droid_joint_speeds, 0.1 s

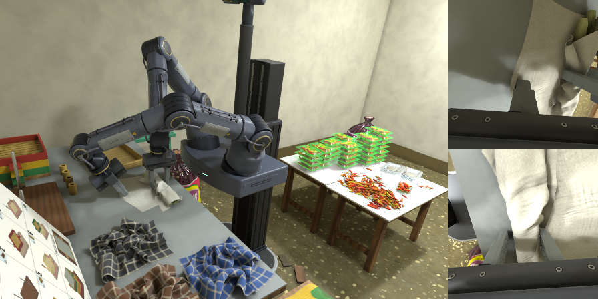R joints -31 50 8 105 -35 43 -21, 380 39 797, 1 0 -100, 100 -4 1, 47. L joints -9 72 13 52 -20 94 -64, 515 41 796, -52 2 -85, -85 4 52, 0. Torso joints 446. Base. Camera 836 997 1390, -57 -72 -39, -80 59 7

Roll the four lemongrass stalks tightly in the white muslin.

[-0.01, -0.01, 0.00, 0.02, 0.00, -0.01, 0.01, 0.57, -0.04, 0.01, -0.03, -0.05, -0.05, -0.05, 0.01, 0.99, 0.000, 0.000, 0.000, 0.00]
